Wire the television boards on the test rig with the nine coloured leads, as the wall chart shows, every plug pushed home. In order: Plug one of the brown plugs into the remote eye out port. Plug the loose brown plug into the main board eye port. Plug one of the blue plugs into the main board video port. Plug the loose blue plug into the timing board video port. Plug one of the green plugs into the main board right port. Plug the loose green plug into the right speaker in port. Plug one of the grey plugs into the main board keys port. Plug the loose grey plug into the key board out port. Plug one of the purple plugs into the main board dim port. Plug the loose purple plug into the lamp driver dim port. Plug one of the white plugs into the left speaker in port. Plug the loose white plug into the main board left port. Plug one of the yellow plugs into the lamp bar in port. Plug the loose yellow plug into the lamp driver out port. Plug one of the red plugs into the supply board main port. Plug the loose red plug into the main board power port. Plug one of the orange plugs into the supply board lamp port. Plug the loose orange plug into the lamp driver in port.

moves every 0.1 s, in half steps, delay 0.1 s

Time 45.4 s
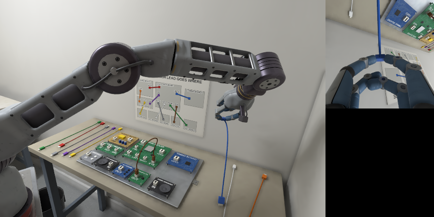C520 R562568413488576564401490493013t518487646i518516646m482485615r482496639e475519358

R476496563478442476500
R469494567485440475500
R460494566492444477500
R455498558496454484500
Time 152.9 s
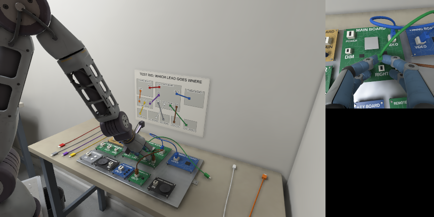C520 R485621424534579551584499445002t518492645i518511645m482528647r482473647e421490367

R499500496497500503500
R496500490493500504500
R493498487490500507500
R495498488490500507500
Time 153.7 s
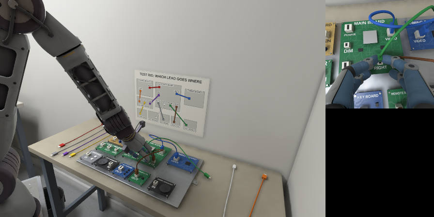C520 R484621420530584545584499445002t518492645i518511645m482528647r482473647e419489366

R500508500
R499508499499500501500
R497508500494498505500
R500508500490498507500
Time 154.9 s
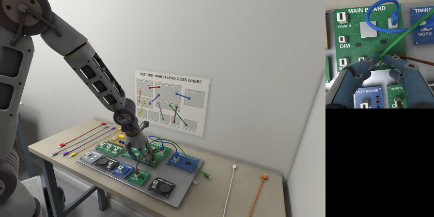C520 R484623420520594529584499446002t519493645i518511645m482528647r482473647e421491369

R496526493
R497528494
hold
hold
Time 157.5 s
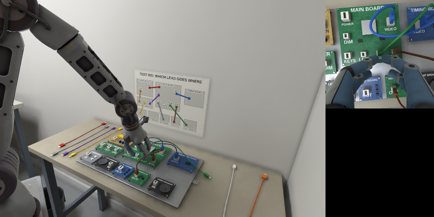C520 R482614417519595526584498446003t519492644i518511646m482527647r482474647e414488364

R517362489505482473500t500491502i500506501m500497500r500504500
R529368490503476470500m500497500r500504500
R564394484488460473500t500497501m500497500r500503500
R603430476471442478500m500497500r500503500
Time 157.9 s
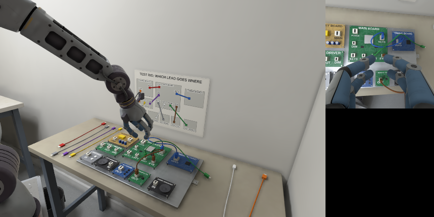C520 R485587414531589532589485456016t519484646i518516646m482523647r482478647e395484352

R633486473459430488500i500501500m500497500r500503500
R640528472455426495500m500496500
R644556473456422502500m500497500
R643560475457420504500
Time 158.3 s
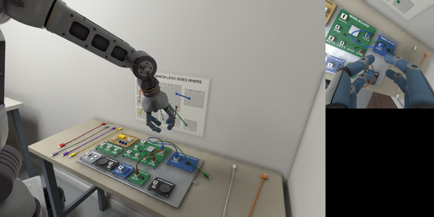C520 R509581409528593524595471504019t519483647i518517647m482520647r482482647e411486358

R640566477462420506500
R634570480466420507500
R622578482473426509500
R605586487477436510500
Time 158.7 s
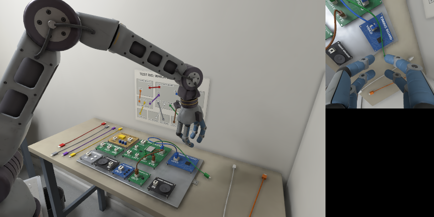C520 R536594404514599509578483560019t519483647i518518647m482518647r482482647e443500368

R580584492483452508500
R557578494488466508500
R534558496493478507500
R520542498496486504500
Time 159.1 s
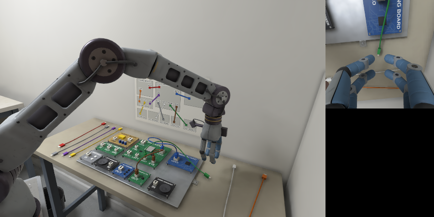C520 R553611402506600500552497586019t519483647i518518647m482518646r482482647e464519373

R510520502
hold
hold
hold
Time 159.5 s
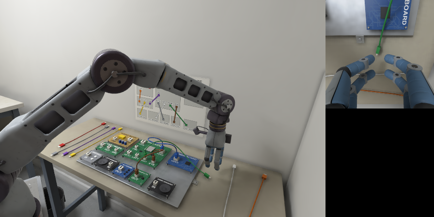C520 R556617401504600498546500589019t519483647i518518647m482518646r482482647e468524374

R497490500495506494500
R496480501488512487500
R491468502480518475500
R490464501476522468500
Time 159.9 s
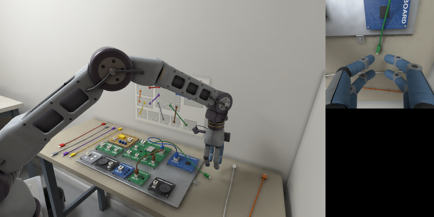C520 R556615401508600494550501587019t519483647i518518647m482518646r482482647e466522375

R486464502475526458500
R486476502475528452500
R484500504482524451500
R487526504488520457500
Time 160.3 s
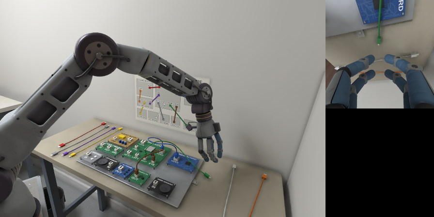C520 R554608401531592475564499577019t519483647i518518647m482518646r482482647e455513379

R490540501494512464500
R491542502497508473500
R494534500502504482500
R496524501503502489500
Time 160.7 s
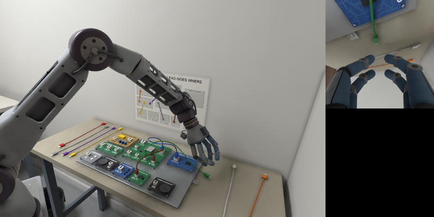C520 R552614401550580467570486570019t519483647i518518647m482518646r482482647e452512383

R499512499
hold
hold
hold
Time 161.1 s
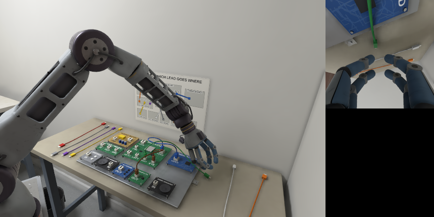C520 R552618402554578467569481570019t519483647i518518647m482518646r482482647e452512384

R501510499
R501522499500502503500
R501532499498502504500
R501534499498500507500
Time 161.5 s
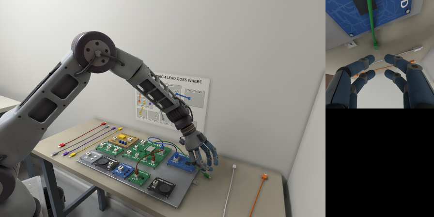C520 R552620401553578467570482569019t519483647i518518647m482518646r482482647e453513385

R501538499
R501536499500500503500
R500530500
R500518500
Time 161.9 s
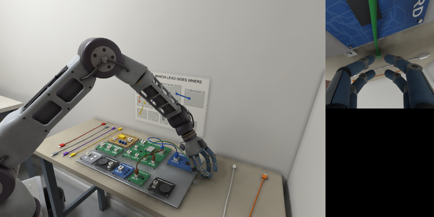C520 R552628401550580466571485569019t519483647i518518647m482518646r482482647e456517386

hold
hold
Rt500499500
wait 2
Rt500503500i500496500m500497500r500504500
Rt500504500i500495500m500495500r500505500
Rt500504500i500495500r500505500
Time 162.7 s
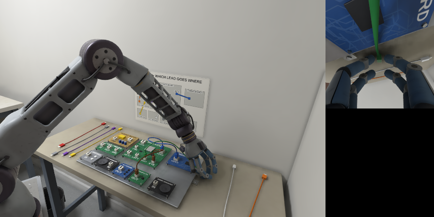C520 R552629401550580466570485569016t518484646i518516647m482517647r482483647e457518387

Rt500504500i500495500m500495500r500506500
Rt500504500i500495500m500495500r500505500
Rt500504500i500495500m500495500r500506500
Rt500499500i500499500m500495500r500506500
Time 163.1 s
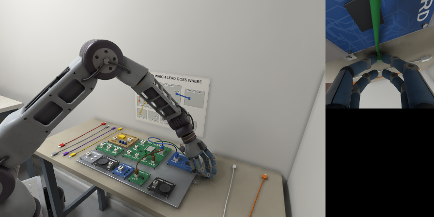C520 R552629401550580466570485569007t518488647i518512647m482511647r482490647e457518387

Rt500499500m500495500r500506500
Rt500501500i500497499m500497500r500502500
Rt500517493i500477489m500480490r500520489
Rt500530483i500460473m500463473r500537472
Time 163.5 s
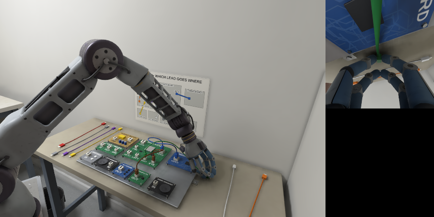C520 R552629401550580466570485569007t518488647i518511647m482507647r482494647e457518387

Rt500534478i500455465m500458465r500542464
Rt500534477i500454464m500458465r500542464
Ri500454463m500458465r500542464
Ri500453462m500458464r500543463
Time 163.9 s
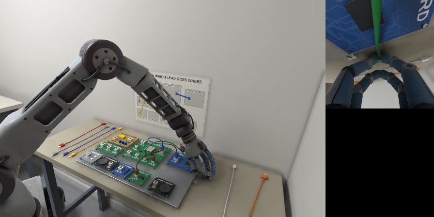C520 R552629401550580466570485569002t518491646i518509647m482505645r482496645e457518387

Rt500534477i500452461m500457463r500543462
Rt500534476i500452460m500457462r500544461
Ri500452459m500471480r500530479
Rm500508501r500491501
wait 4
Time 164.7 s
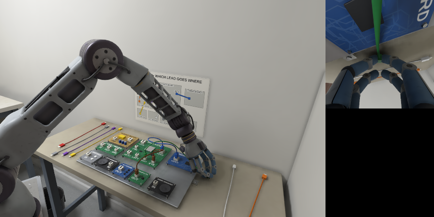C520 R552629401550580466570485569002t518491646i518509646m482511646r482489646e457518387

hold
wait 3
R497482503503500500500
R491462505504500499500
R487436509507500496500
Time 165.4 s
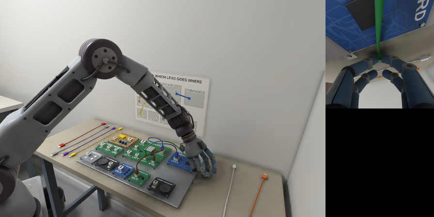C520 R552627401550580467570484569002t518491646i518509646m482513646r482487646e457517386

R481420512512502495500
R473394514517502495500
R465380516523504495500
R454372512528506498500
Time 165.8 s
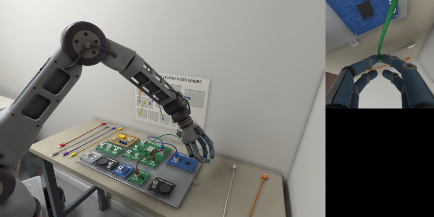C520 R547609404553581474570475567002t518491646i518509646m482513646r482487646e448508382

R442380508535508503500
R425390501545510510500
R415406497553510516500
R413424485557512521500
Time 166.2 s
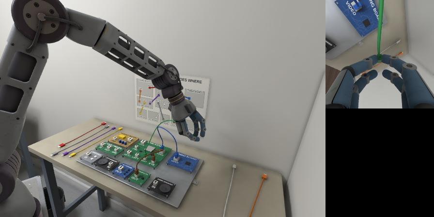C520 R535586406549587494575462554002t518491646i518509646m482513646r482487646e430494370

R415444475560514521500
R421468461559520519500
R427486447559526519500
R436508431557532518500
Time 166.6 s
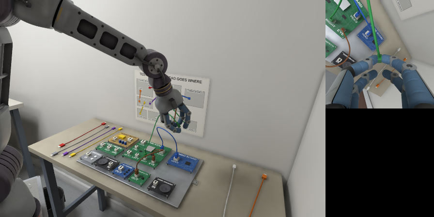C520 R518576401539589525585455528002t518491646i518509646m482513646r482487646e412486357

R440522420556538516500
R443536414553546513500
R444546413552550512500
R442560420546554512500
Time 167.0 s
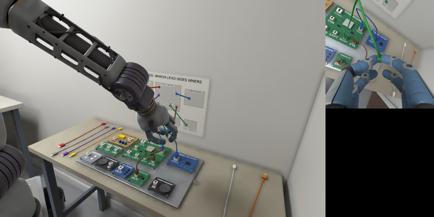C520 R506580385540579546591461486002t518491646i518509646m482513646r482487646e399484349

R443576433542554513500
R449598465532542520500
R462616494523528528500
R485616525513510529500
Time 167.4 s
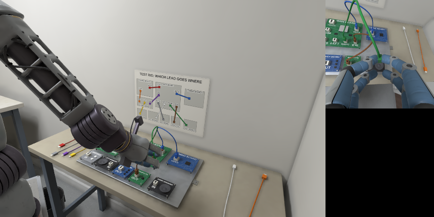C520 R496597374548571552584480450002t518491646i518509646m482513646r482487646e398484347

R506602538506498524500
R521580543502492517500
R525560539501490513500
R520538531500492508500
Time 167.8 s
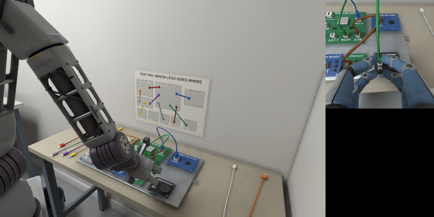C520 R496616381536575555586496449002t518491646i518509646m482513646r482487646e421488347

R512524519500494506500
R505510509
hold
hold
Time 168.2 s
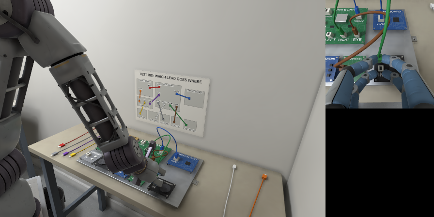C520 R499621385532576556588498453002t518491646i518509646m482513646r482487646e430492349

hold
R499500496499500501500
R496500490494500503500
R496500487493500504500
R496500487493502504500
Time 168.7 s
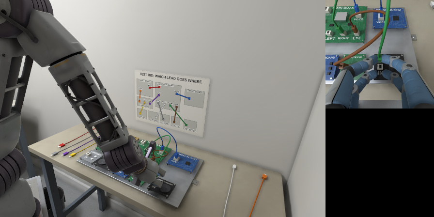C520 R498621384531578555588498453002t518491646i518509646m482513646r482487646e429491348

R498502489494502503500
R498502491494500503500
R499504496
R500506497
